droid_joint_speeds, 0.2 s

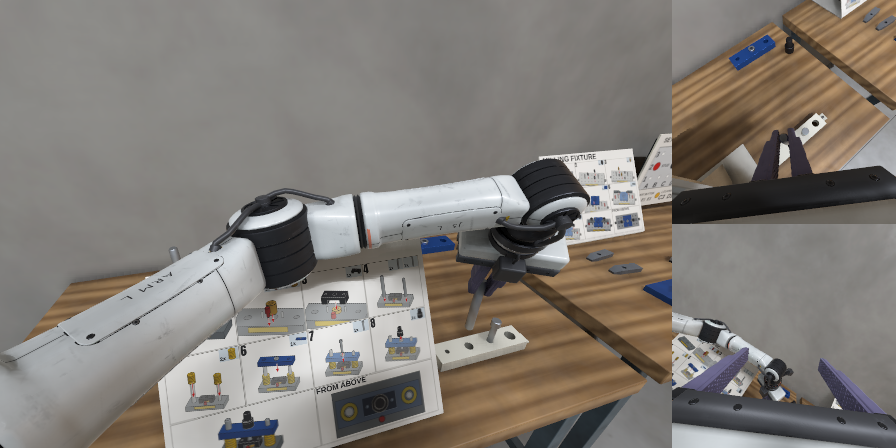R joints 66 47 3 139 -93 80 7, 371 -130 1395, 67 74 -7, 69 -59 42, 128. L joints 90 2 -80 64 -121 90 71, 638 2 1049, 46 9 -88, 19 -98 0, 15. Torso joints 401. Base. Head 28 28. Camera 151 42 1398, 78 41 -47, 47 -88 0

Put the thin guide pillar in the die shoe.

[0.00, 0.00, 0.00, 0.00, 0.00, 0.00, 0.00, 0.00, 0.23, 0.23, 0.14, -0.16, 0.16, 0.07, -0.39, 1.00, 0.000, 0.000, 0.000, 0.00, 0.00, 0.00]
